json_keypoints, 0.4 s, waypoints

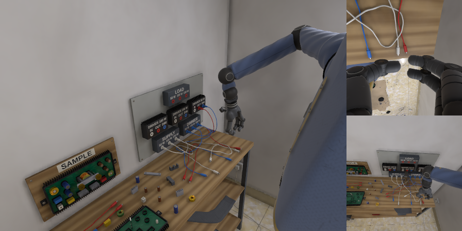R 540 -531 139, -10 -20 -97, -12 -97 21, 13, tips 0 -19 158, 15 17 160, -15 17 160. Base. Camera 113 538 750, 60 -70 -40, -77 -63 -6
{"arm": {"points": [552.1, -507.1, 256.0, 542.2, -514.9, 135.5, 538.2, -547.1, 142.5], "thumb": [0.0, -18.7, 158.4], "index": [15.2, 16.7, 160.0], "middle": [-15.2, 17.2, 159.6]}, "base": [0.0, 0.0, 0.000]}

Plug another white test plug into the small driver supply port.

{"arm": {"points": [544.6, -509.7, 178.5, 536.0, -513.0, 57.7, 537.0, -545.6, 63.0], "thumb": [0.0, -18.9, 158.6], "index": [15.2, 16.5, 160.0], "middle": [-15.2, 16.9, 159.8]}}
